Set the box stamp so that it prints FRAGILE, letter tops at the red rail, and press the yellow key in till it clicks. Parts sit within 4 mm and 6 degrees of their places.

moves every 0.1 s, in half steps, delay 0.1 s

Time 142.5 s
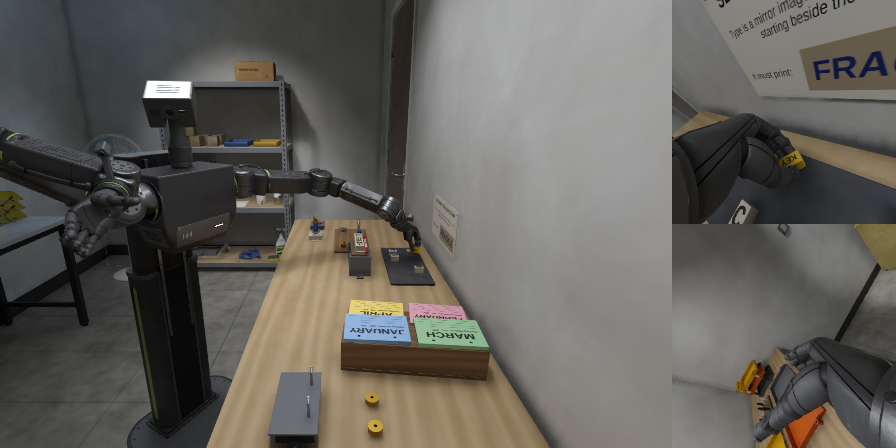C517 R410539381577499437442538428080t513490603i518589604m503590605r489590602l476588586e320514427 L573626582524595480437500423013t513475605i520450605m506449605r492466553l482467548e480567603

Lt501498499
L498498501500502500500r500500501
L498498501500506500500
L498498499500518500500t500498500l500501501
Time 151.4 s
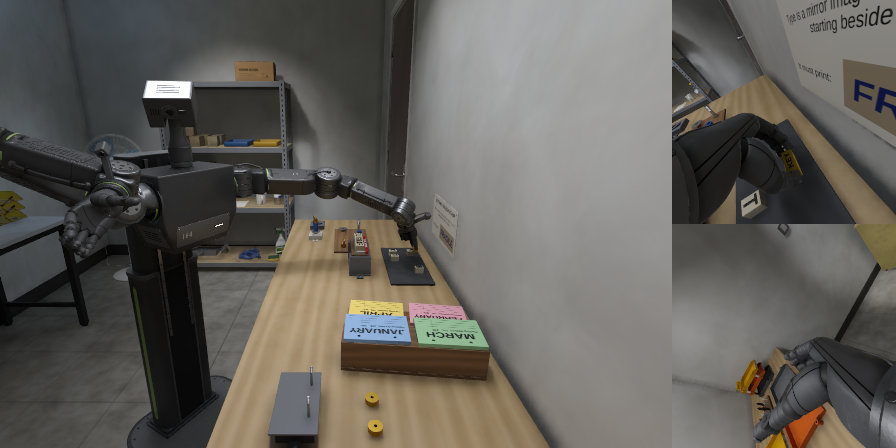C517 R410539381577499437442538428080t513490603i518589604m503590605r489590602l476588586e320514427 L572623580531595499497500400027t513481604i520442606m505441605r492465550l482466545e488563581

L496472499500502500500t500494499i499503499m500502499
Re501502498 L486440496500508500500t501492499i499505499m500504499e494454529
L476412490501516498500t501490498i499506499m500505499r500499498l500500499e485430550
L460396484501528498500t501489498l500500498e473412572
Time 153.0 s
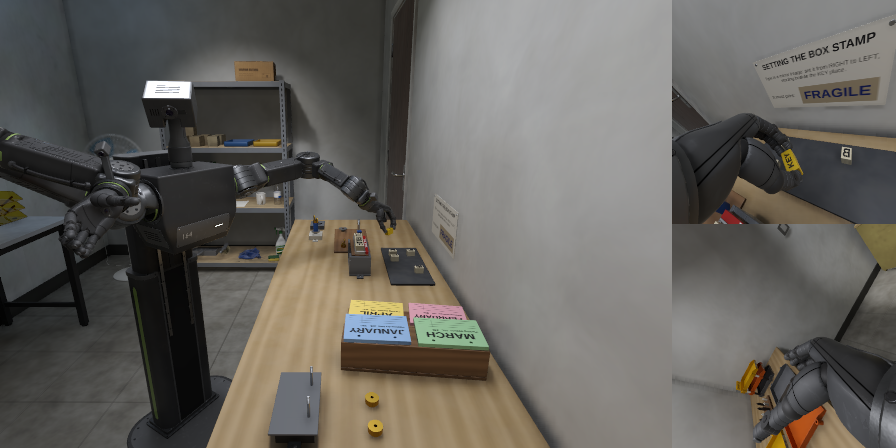C517 R410539381577499437442538428080t513490603i518589604m503590605r489590602l476588586e320514426 L543601565530593480426510433027t513481604i520441606m506441605r491465551l482466546e468552618

L431498470503552495500t500497500
L433498469503552495500t500492499i500503500m499502500
L433498471503554495500t501488497i500505499m499504499r500499498l501499498
L433500471503554495500t501490498r500500498
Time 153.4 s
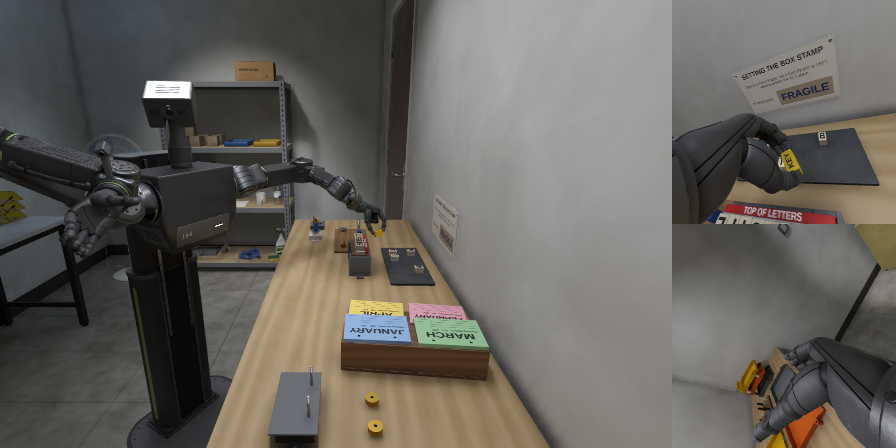C517 R410539381577499437442538428080t513490603i518589604m503590605r489590602l476588586e320514426 L532601560526593473411513457027t513481605i520441605m505441605r491466552l482467548e460558626

L433502471505554494500t501492499r500500498
L436512473505550494500t501494499i499504499m500504499r500500498l500500498
L442522473503546495500m500503499r500499498
L455536480501534498500t500495499m500502500r500499499e473508516
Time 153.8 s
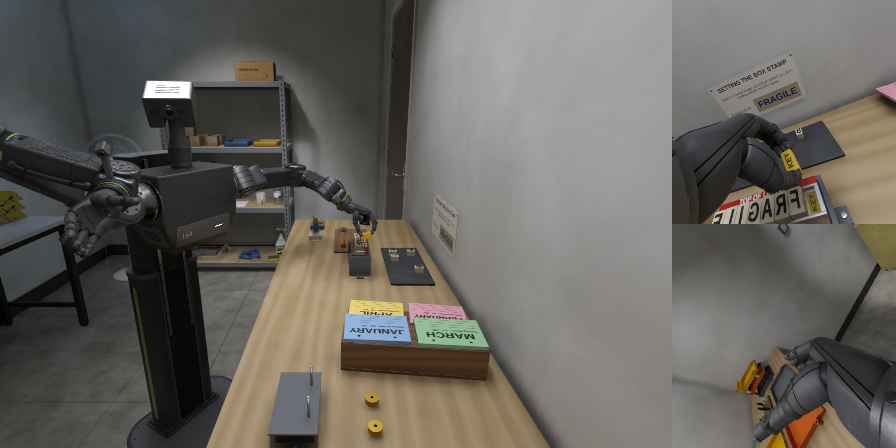C517 R410539381577499437442538428080t513490603i518589604m503590605r489590602l476588586e320514426 L522602555521593469403516484026t513481605i520442605m505442605r491466550l482466545e453564631

L469544486501524498500i500503500r500500501l500500501e486498508
L482540495500512500500t500496499m500501500
L491528498i500502500r500500502l500500502
Lt500497499r500500502
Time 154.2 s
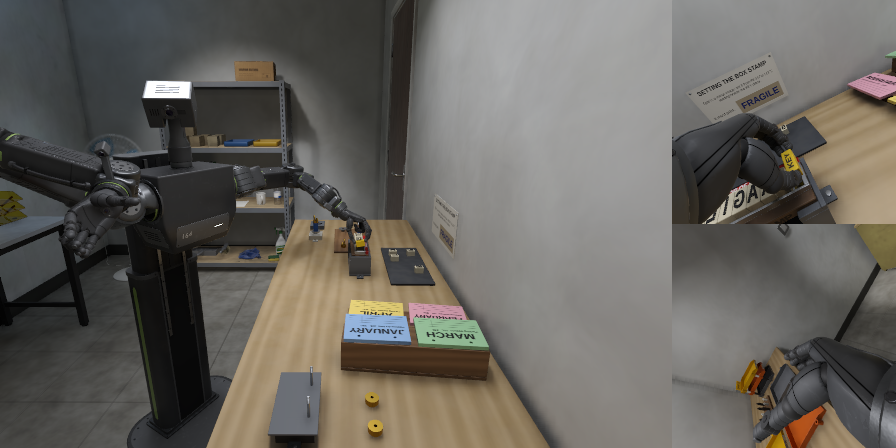C517 R410539381577499437442538428080t513490603i518589604m503590605r489590602l476588586e320514426 L518609553518593467402517497027t513481605i520442606m505441605r492465550l482466545e450565632

L498506501t500497500l501500502
Lr500501502
Lt500496499
Lt500496499
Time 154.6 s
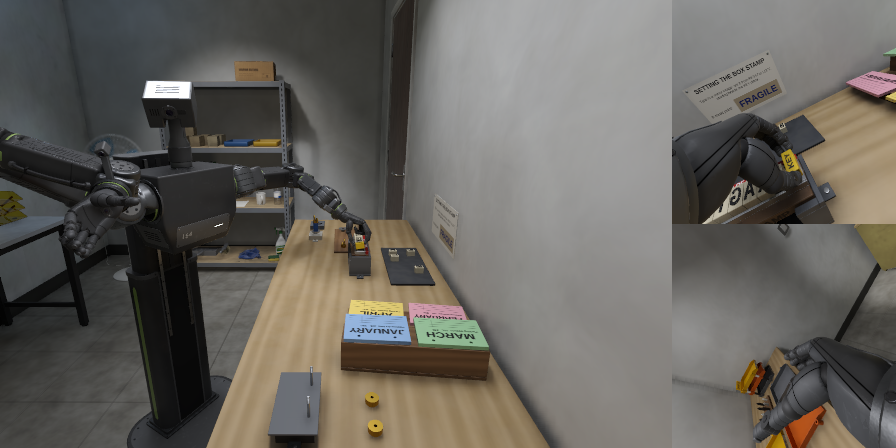C517 R410539381577499437442538428080t513490603i518589604m503590605r489590602l476588586e320514426 L518610553517593467402517497028t513482605i520442606m505441605r492466552l482466547e450565632

Lt500497499
hold
L497502505504502499500t501495499
L499504511505502496500t501494499i500503499m500502499r500499499
L499508511t501493499m500503499r500499498l500500499
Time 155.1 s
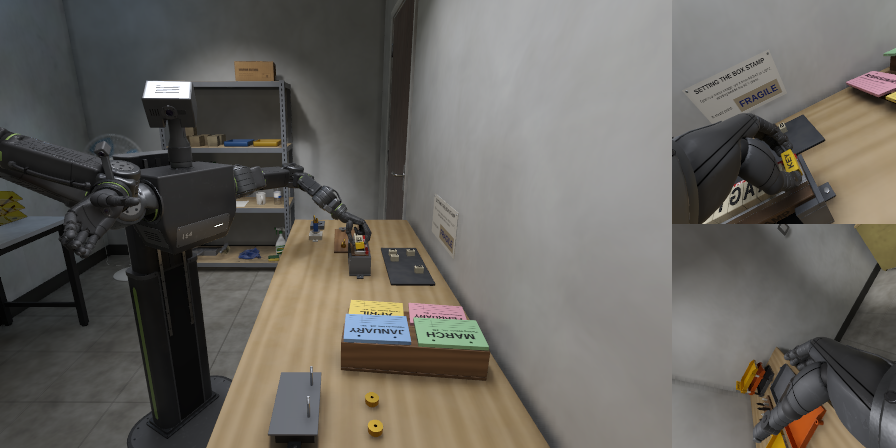C517 R410539381577499437442538428080t513490603i518589604m503590605r489590602l476588586e320514426 L518610553517593467402517497027t513481604i520442606m505441605r492466553l482466547e450565632

L498510509
L495510506t500492499i499504499r500500498l500500498
L495508504501502502500m500503499r500500498
L498508501500500508500
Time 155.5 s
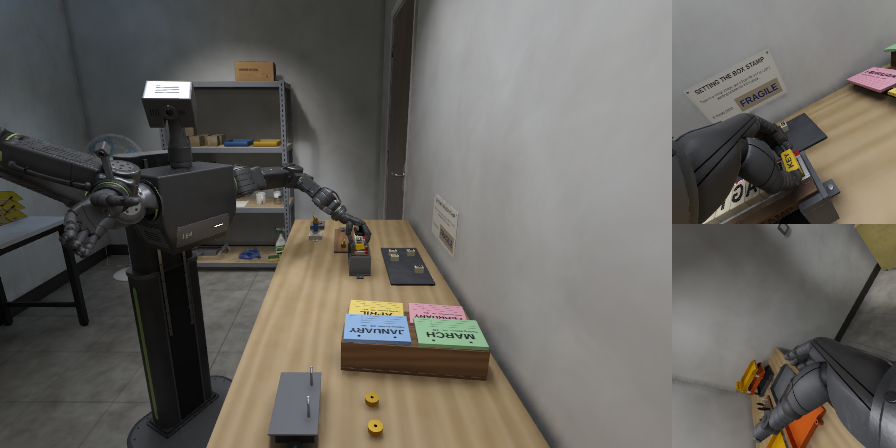C517 R410539381577499437442538428080t513490603i518589604m503590605r489590602l476588586e320514426 L518612555518593469402518498027t513481604i520442605m505441605r492465551l482466546e449565633

L502506501501500516500t501493499r500499499l500499499
L504506501500500523500t501494499
L506508500501500527500i500503500m500502500
L506508498500500523500t500495499l500501500
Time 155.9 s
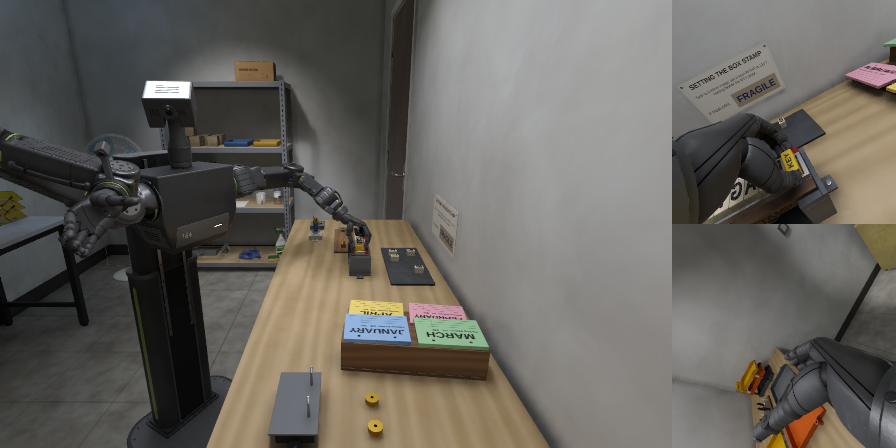C517 R410539381577499437442538428080t513490603i518589604m503590605r489590602l476588586e320514426 L518613555512594469401512499026t513481605i520442605m505442604r492465549l482465545e450565632

L503506497501500516500r500500501
Ll500501501
L498498501499500504500t500496499r500501501
L498498501t500497500i500502500m500501500r500501501l501500502
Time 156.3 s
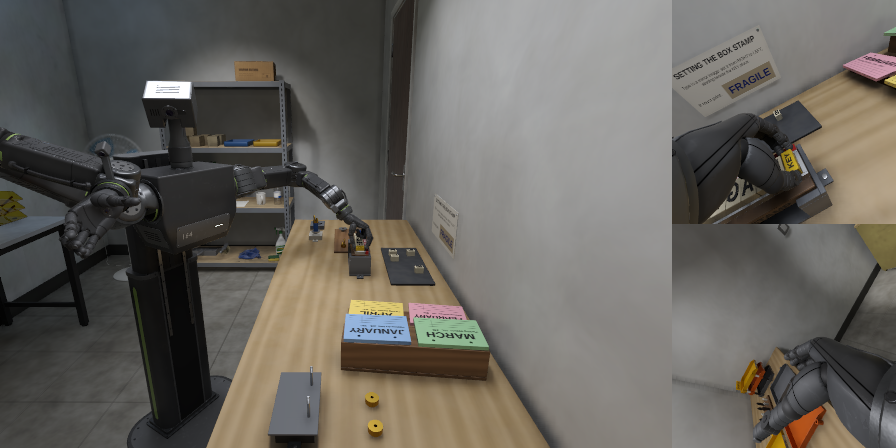C517 R410539381577499437442538428080t513490603i518589604m503590605r489590602l476588586e320514426 L518614554502595469400502499027t513481605i520442606m505441605r492465550l482466545e453563631

Lr500501502
Lt500498500
Lr500500502l500500501
Li500501500m500501500
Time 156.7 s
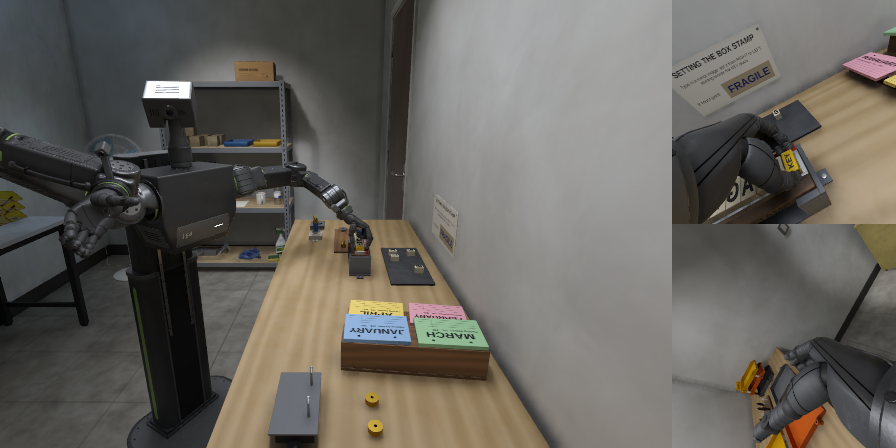C517 R410539381577499437442538428080t513490603i518589604m503590605r489590602l476588586e320514426 L518614554501595469400501499028t513482605i520442606m505441605r492466552l482466547e453563631

L498500501t500499500m500501500r500500499
L498500499t500501500i500499500m500499500r500500499l500500499
Li500498500m500498500
Lt500502500i500497500m500497500
L498494501t500503500i500497500m500496500
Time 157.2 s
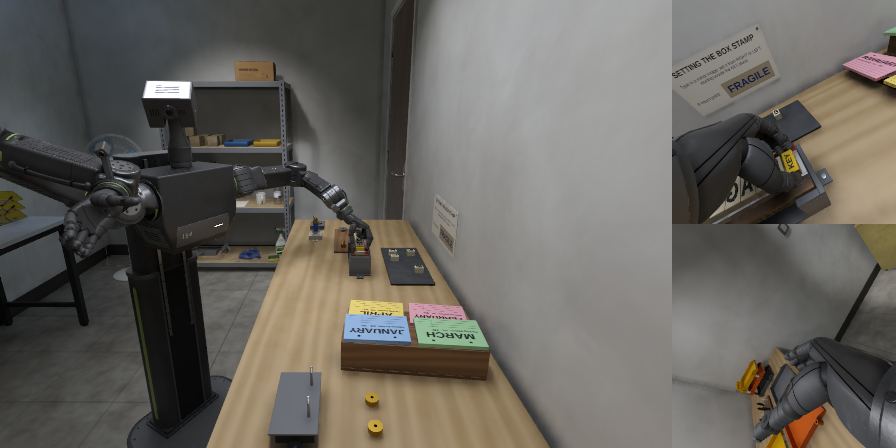C517 R410539381577499437442538428080t513490603i518589604m503590605r489590602l476588586e320514426 L518614554501595469400501499030t513483605i520441606m505441605r492466552l482466547e453563631

L498486501t500505499i500493499m500493500l500500501
L498472501t500505500i500493499m500492500r500500502
L498460501i500495499m500496500l501501502
L498458501t500501500m500499500l501501502
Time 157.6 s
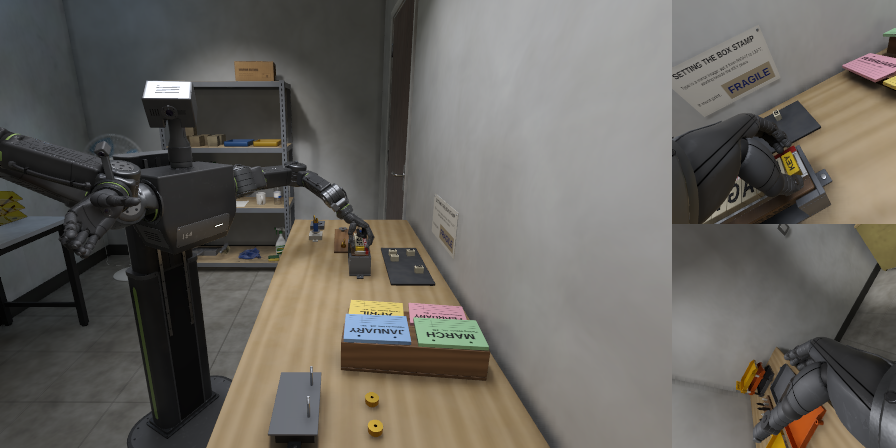C517 R410539381577499437442538428080t513490603i518589604m503590605r489590602l476588586e320514426 L518613554501595469400501499040t512487604i520434606m505434605r492466552l482467547e453563631

L498466501i499500500r500500502
Lm500501500l500500501
L498490501l500500501
Li500501500
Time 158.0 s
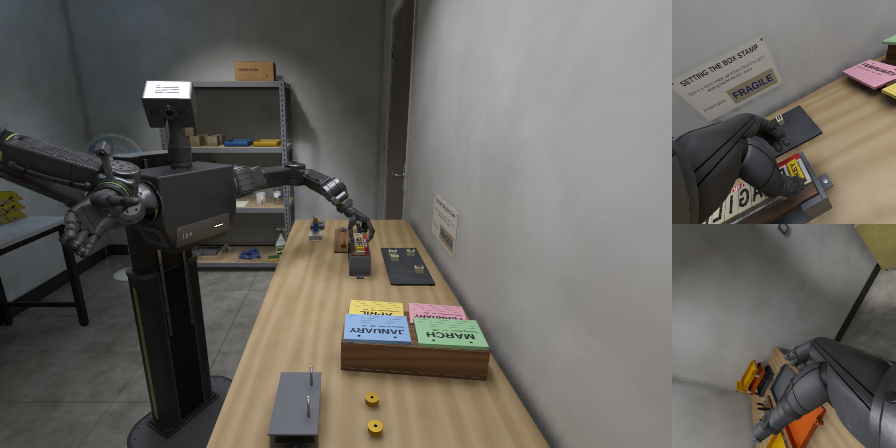C517 R410539381577499437442538428080t513490603i518589604m503590605r489590602l476588586e320514426 L518607554501595469400501499043t512488605i520433605m505433605r492466555l482467549e452563631

hold
hold
Lt504498500i500497500m500499500
Lt525485499i501483499m500490502r500501506l500500501
Lt542467488i502466492m500468499r498494527l500500512
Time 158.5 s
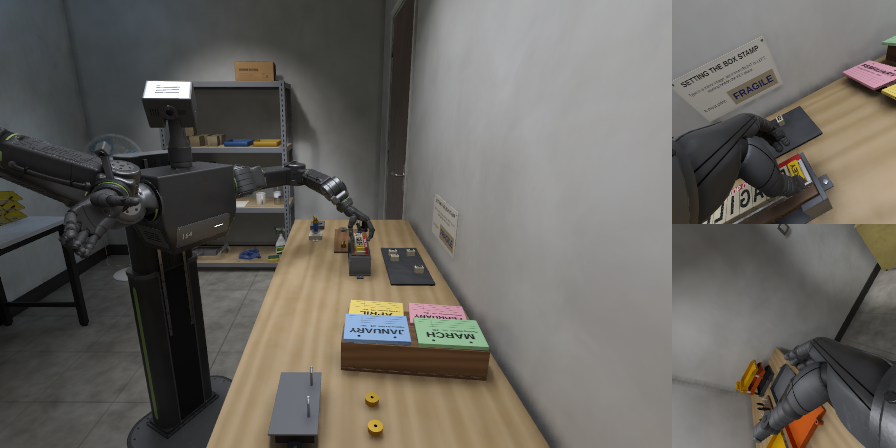C517 R410539381577499437442538428080t513490603i518589604m503590605r489590602l476588586e320514426 L518607554501595469400501499042t515487605i520432605m505433605r492466555l482468550e452563631

Lt542450473i502455480m499451489r494461545l493482534
Lt518442462i502464479m498452481r491423529l485446532
Lt496453466i501481486m499469482r493423504l484434512
Lt486472481i500492493m499487490r499450485l489446489
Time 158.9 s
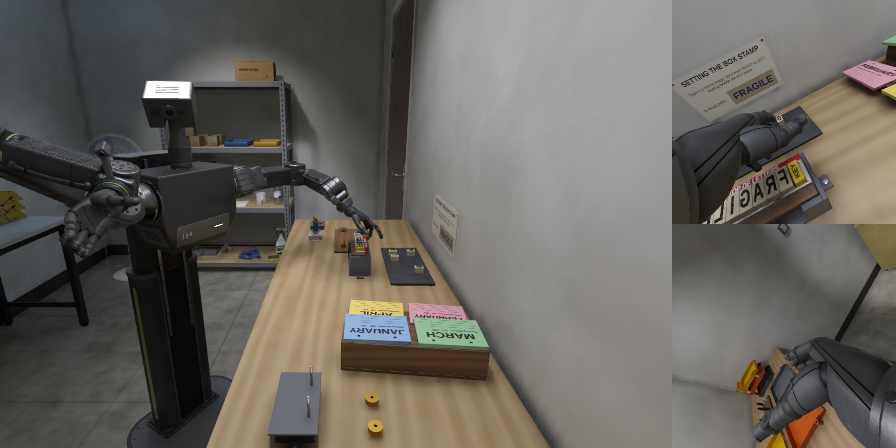C517 R410539381577499437442538428080t513490603i518589604m503590605r489590602l476588586e320514426 L518607554501595469400501499037t562432575i522385587m504380594r484415602l473437589e452563631

Lt494492494i499500501m500498498l497479489
Lt496505505i494518515m499515511r501503502l500494494
Lt494518510i491547524m499560515r503538514l501513508
Lt484529510i493567519m501584488r506573498l508548508
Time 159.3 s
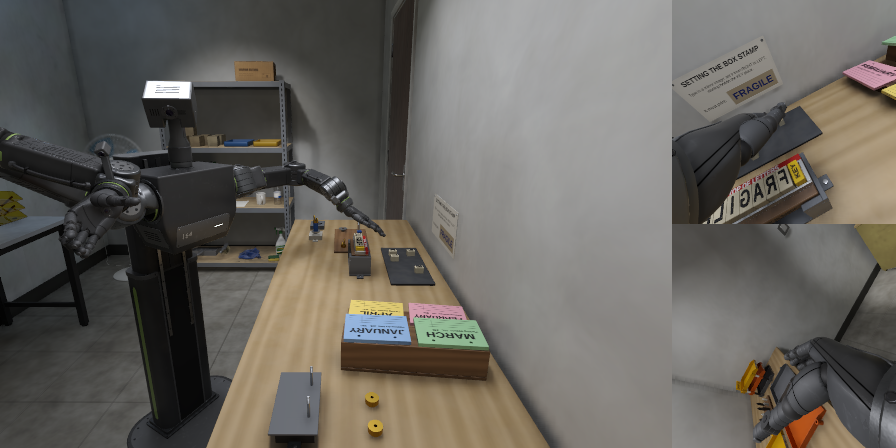C517 R410539381577499437442538428080t513490603i518589604m503590605r489590602l476588586e320514426 L518607554501595469400501499019t550418567i519391593m503382595r485388590l467401576e452563631

Lt474537501i497559507m502570464r507572467l513564486
Lt476532496i500534499m503534460r504545459l512551469
Lt484521495m501507479r502513471
Lt491510496m500501493
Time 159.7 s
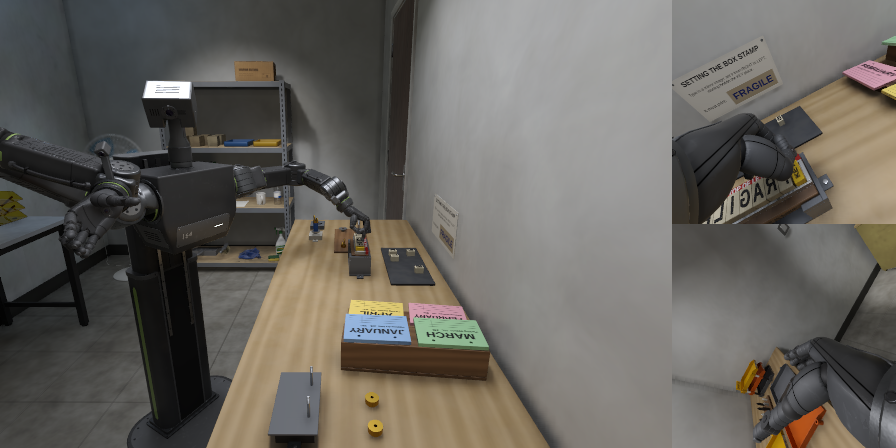C517 R410539381577499437442538428080t513490603i518589604m503590605r489590602l476588586e320514426 L518607554501595469400501499000t525456571i514455606m505463567r491466564l480467561e452563631

Lt496502498i500503499r500500495l501500495
L498498501501500498500t497502498i501504499r500500496l501500496
L496500501503500495500t499501499m500500499
L496504501509498489500
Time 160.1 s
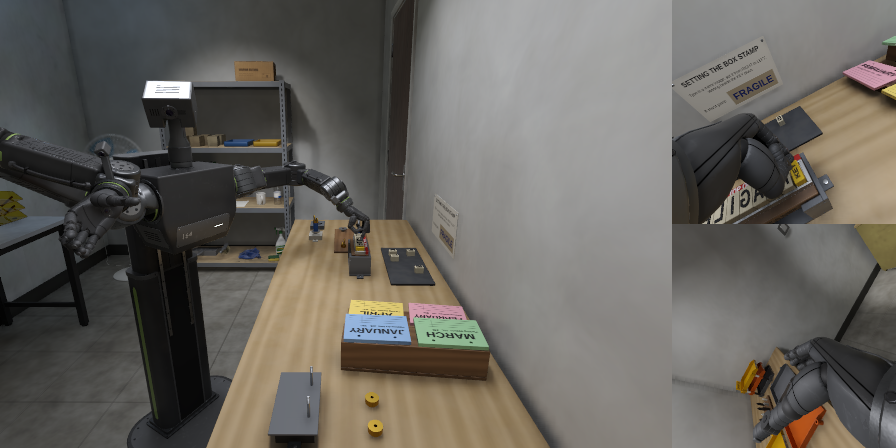C517 R410539381577499437442538428080t513490603i518589604m503590605r489590602l476588586e320514426 L518607554502595469400501499000t518462568i514458605m505463563r492466556l481468551e452563631

L494508500516498483500l500500499
L492512500520496476500
L491514498523496471500
L489514499525494470500
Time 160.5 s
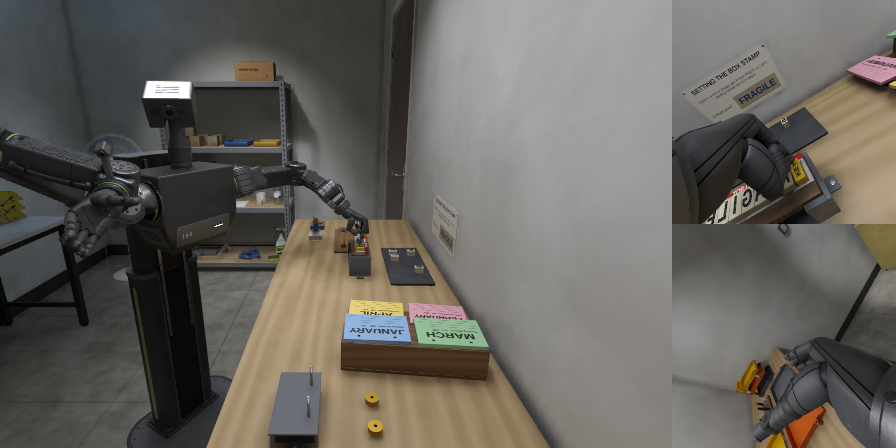C517 R410539381577499437442538428080t513490603i518589604m503590605r489590602l476588586e320514426 L518608554511597477401511498000t518463567i515459605m505463562r492467556l481468550e453563631

L491512498523496471500
L493512498518496476500
L496512499
L496512499
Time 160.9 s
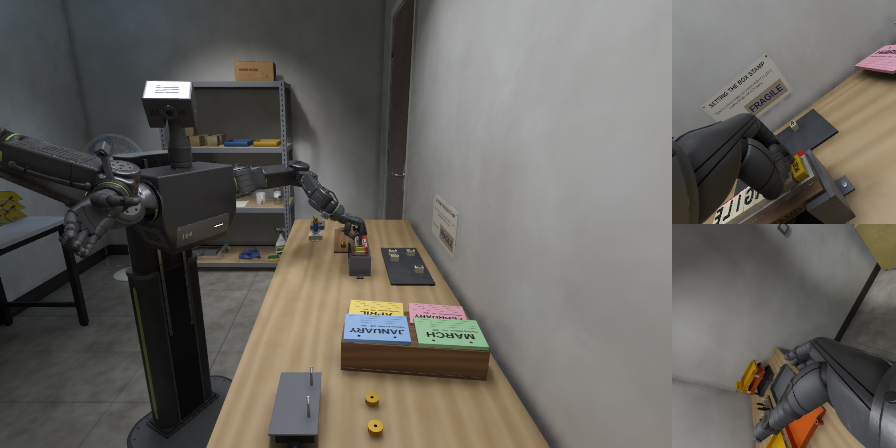C517 R410539381577499437442538428080t513490603i518589604m503590605r489590602l476588586e320514426 L518611554525596489403525498000t518463567i515459605m505463562r492467556l481468550e456562629

L496514501
L496516501
L499516502
L499518502i500501500
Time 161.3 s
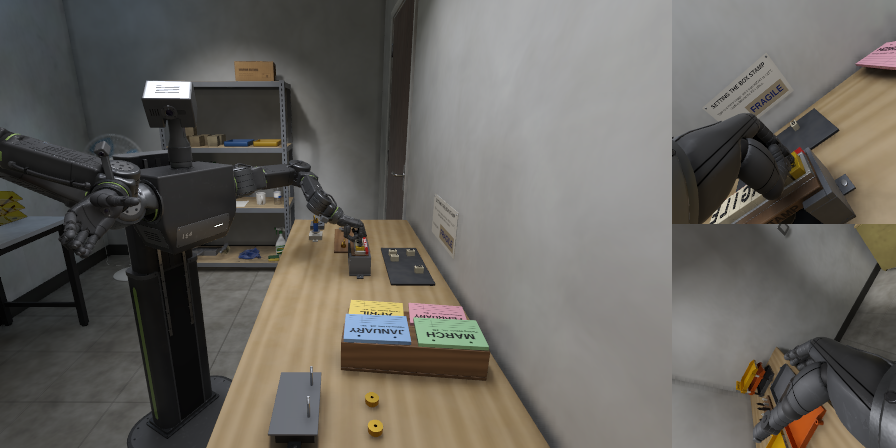C517 R410539381577499437442538428080t513490603i518589604m503590605r489590602l476588586e320514426 L517612554528596491404528498000t518463567i515459605m505463562r492467556l481468550e457562628

L499522502
L501522502
Li500502499
L503524503i500503499
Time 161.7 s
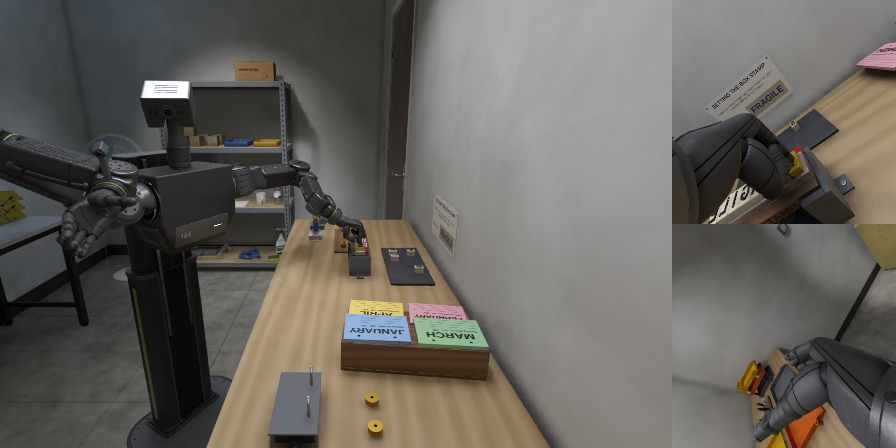C517 R409539381577498437442538428080t513490603i518589604m503590605r489590602l476588586e320514426 L517613554529595490404529498000t518463567i514458605m505463562r492467556l481468550e457562628

hold
L503518503
L503508503501500504500i501504499
L503492503i501505498
L503474503i501505498
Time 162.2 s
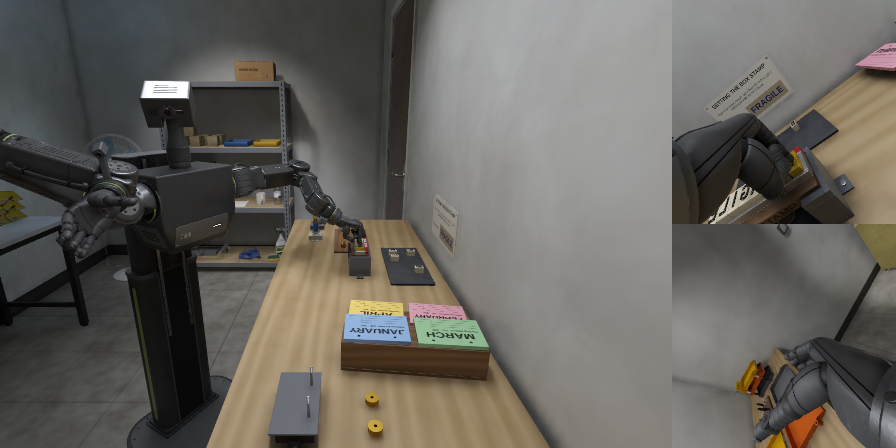C517 R409539381577498437442538428080t513490603i518589604m503590605r489590602l476588586e320514426 L517613554529595490404529498000t518463567i514457605m505463562r492467556l481468550e457562628

L499458502i500505498
L492450502i500501500
L482444501i500498501
L473434501
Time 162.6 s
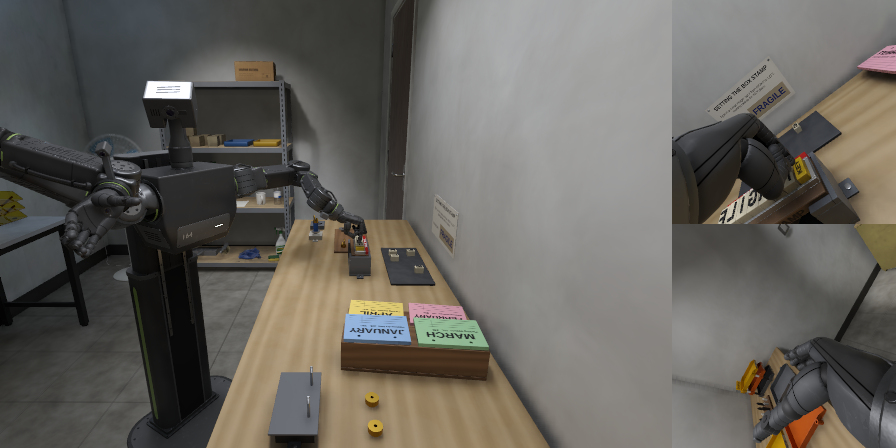C517 R410539381577499437442538428080t513490603i518589604m503590605r489590602l476588586e320514426 L517608554528596491404527498000t518463567i515462604m505463562r492467556l481468550e456562629

L467426501i500498501
L463422500
L467430501
L475448501
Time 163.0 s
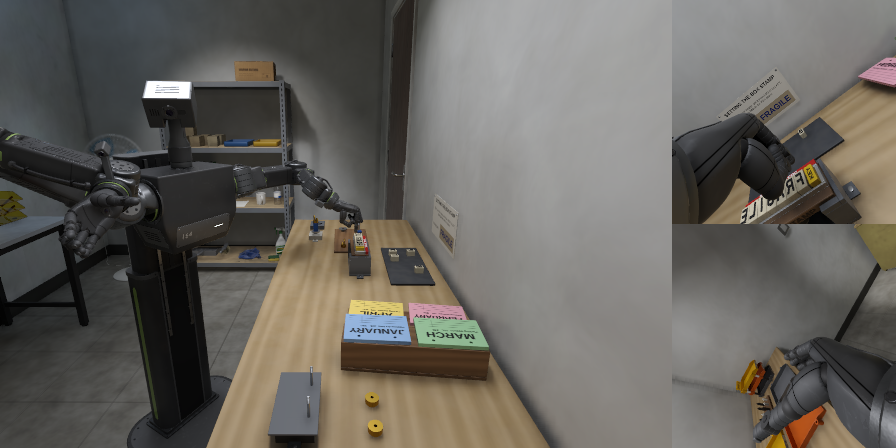C517 R410539381577499437442538428080t513490603i518589604m503590605r489590602l476588586e320514426 L513598554528596491404528498000t518463567i515460605m505463562r492467556l481468550e454562630

L484468501
hold
hold
hold
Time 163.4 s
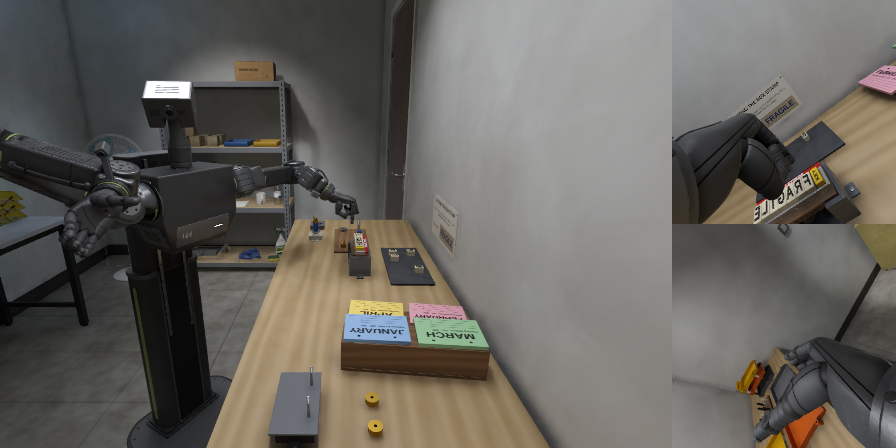C517 R410539381577499437442538428080t513490603i518589604m503590605r489590602l476588586e320514426 L510591554528596491404527498000t518463567i515459605m505463562r492467556l481468550e453561631

hold
hold
Lt500500507i499493502m500500504
Lt498507525i499477504m500499517r500501511l500501505
Lt496528536i501462502m499482535r499489534l500499522
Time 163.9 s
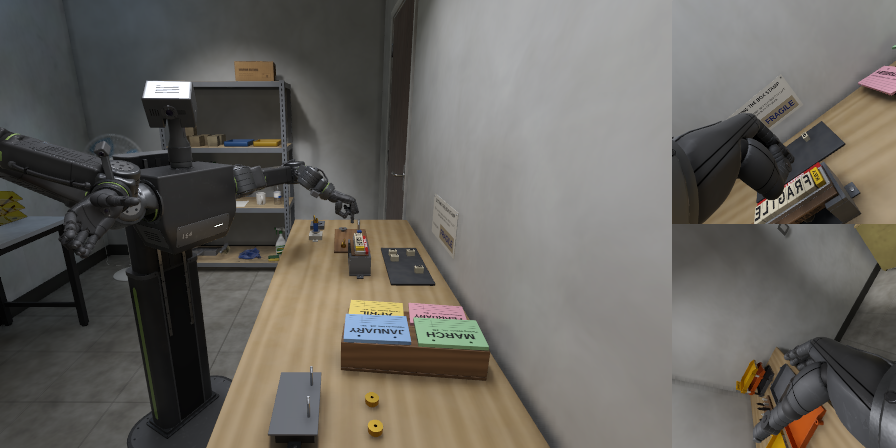C517 R410539381577499437442538428080t513490603i518589604m503590605r489590602l476588586e320514426 L510591554528596491404527498000t518463571i514456606m505464565r492467556l481468550e453561631

Lt495543529i502463499m498454538r498463545l497479539
Lt497540513i504475497m499454525r498448535l494450533
Lt499526500i503485496m500467508r499457514l494449516
Lt500511498m500483500r500475501l498467499
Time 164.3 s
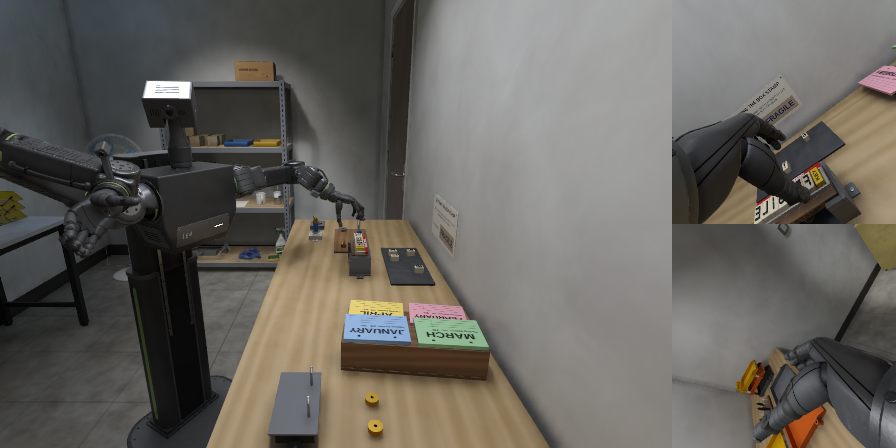C517 R410539381577499437442538428080t513490603i518589604m503590605r489590602l476588586e320514426 L510591554527596491404527498071t513503605i517417606m503422606r490428604l477437593e453561631

Lr500488498l501489496
Ll501493496
hold
hold
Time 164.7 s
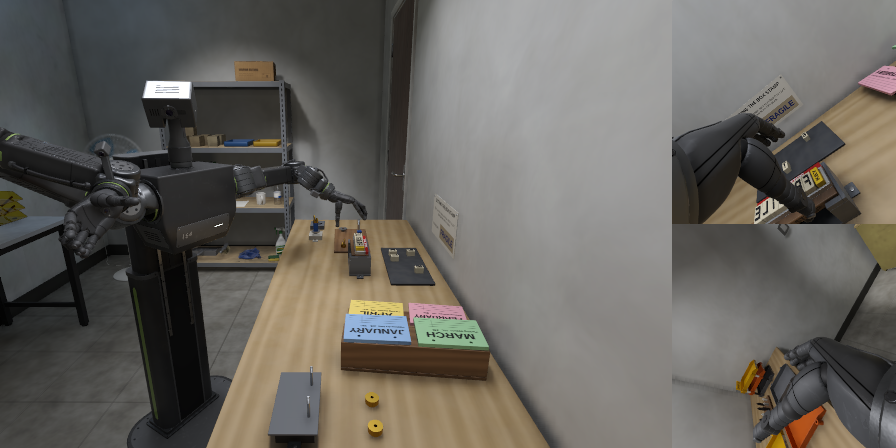C517 R410539381577499437442538428080t513490603i518589604m503590605r489590602l476588586e320514426 L510591554527596491404527498081t513510603i518415605m503411605r490410602l477415588e453561631

hold
hold
hold
hold
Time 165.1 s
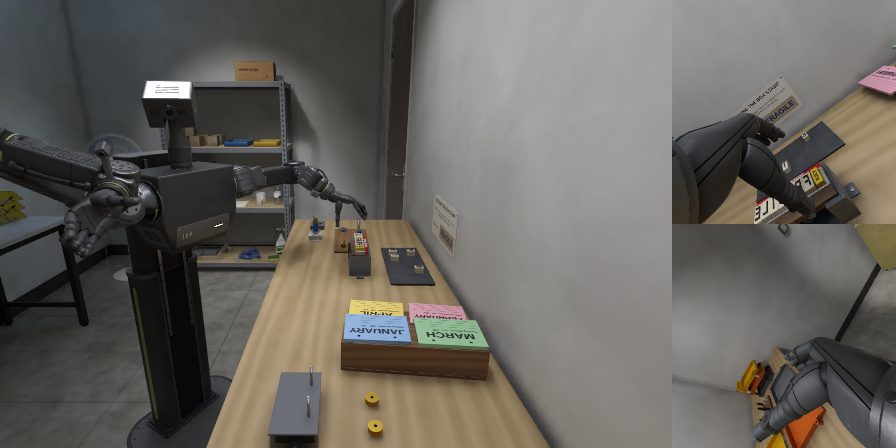C517 R410539381577499437442538428080t513490603i518589604m503590605r489590602l476588586e320514426 L510591554527596491404527498081t513510603i518415605m503411605r490410602l477415587e453561631

hold
hold
hold
hold
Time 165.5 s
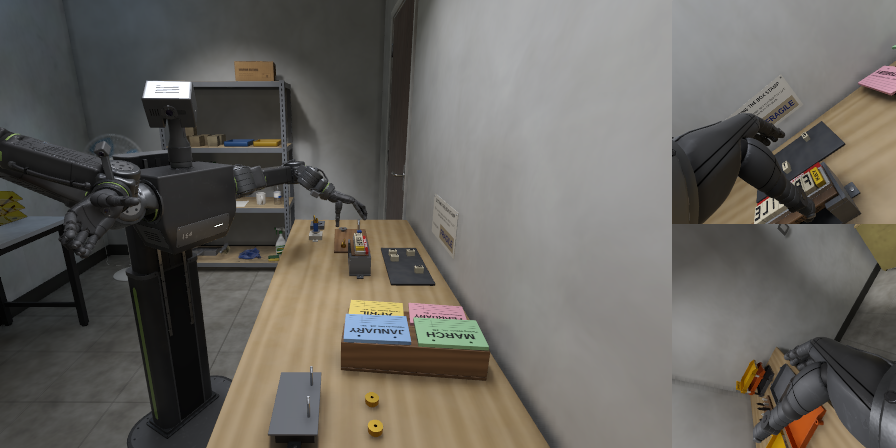C517 R410539381577499437442538428080t513490603i518589604m503590605r489590602l476588586e320514426 L510591554527596491404527498081t513510603i518415605m503411605r490410602l477415587e453561631

done
